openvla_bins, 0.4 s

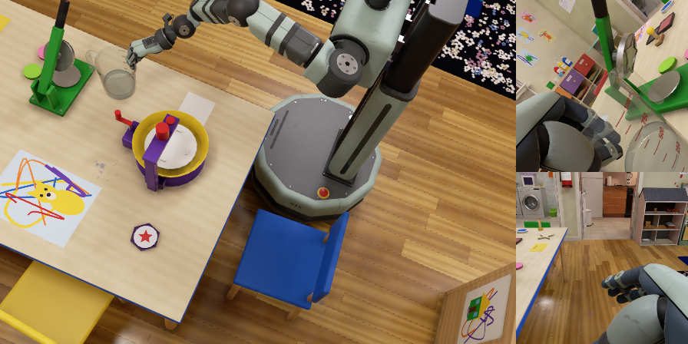R -95 -558 1690, -69 65 31, -64 -75 14, 81, tips 13 -10 103, 18 89 104, 3 90 105, -11 90 102. L -385 -343 1625, -49 49 72, 77 -13 62, 0, tips 14 -34 104, 19 -44 105, 3 -44 104, -10 -47 102. Camera 2059, 14 -41 -90

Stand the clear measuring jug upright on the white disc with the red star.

128 128 128 128 128 128 255 128 128 128 128 128 128 128 128 128 128 128 128 143 132 67 129 129 128 0 128 128 128 128 128 128 128 128 128 128 128 128
